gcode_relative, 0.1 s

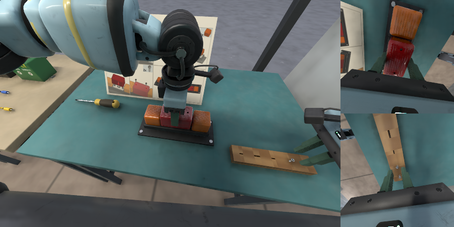R 343 -335 68, 1 0 -100, 100 -9 1, 23. L 444 1 90, 3 -1 -100, -100 9 -3, 55. Base. Head 4 52. Camera 214 5 383, 61 4 -79, 6 -100 0

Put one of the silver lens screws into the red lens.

T2 G91 G1 X0.6 Y-0.2 Z-0.9 A-0.2 B0.0 C0.0 S47.4
